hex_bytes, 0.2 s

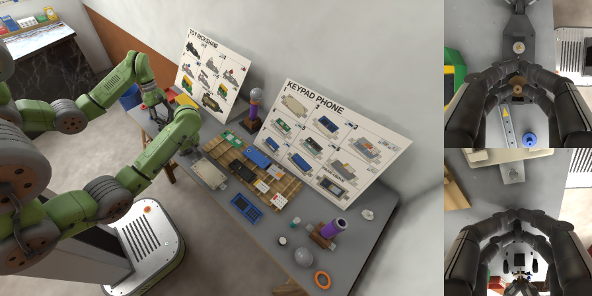R -160 696 506, -19 95 25, -79 0 -61, 0, tips 18 -7 146, 18 6 146, -18 11 146, -18 -13 147. L -252 653 624, 27 91 -32, -78 1 -62, 0, tips 18 7 147, 18 -6 147, -18 -13 146, -18 13 146. Base. Camera 721, -1 81 59, 100 1 0

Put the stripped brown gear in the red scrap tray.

800800800800800800FFF80080080080080080080080080080080080085680C743800800800FFF8007F280280080A80380080780A8007EB7FD800800800
